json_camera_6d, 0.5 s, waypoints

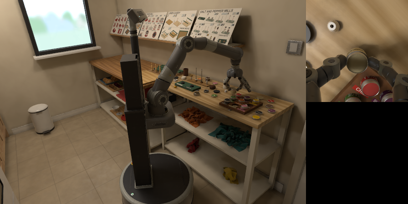R 629 -105 1575, 15 84 52, 94 4 -33, 37, tips 0 -31 175, 30 110 169, 0 29 177, -30 110 169. Base. Camera 675, -8 -90 -42
{"arm": {"position": [0.629, -0.105, 1.575], "rotation": [0.300, -0.535, 0.790, 0.943, 0.040, -0.331], "gripper": 0.037, "thumb": [0.000, -0.031, 0.175], "index": [0.030, 0.110, 0.169], "middle": [0.000, 0.029, 0.177], "ring": [-0.030, 0.110, 0.169]}, "base": [0.000, 0.000, 0.000]}

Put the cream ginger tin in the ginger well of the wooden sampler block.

{"arm": {"position": [0.602, -0.100, 1.485], "rotation": [0.304, -0.489, 0.817, 0.944, 0.041, -0.327], "gripper": 0.022, "thumb": [0.000, -0.011, 0.169], "index": [0.030, 0.098, 0.175], "middle": [0.000, -0.003, 0.165], "ring": [-0.030, 0.100, 0.174]}, "base": [0.000, 0.000, 0.000]}
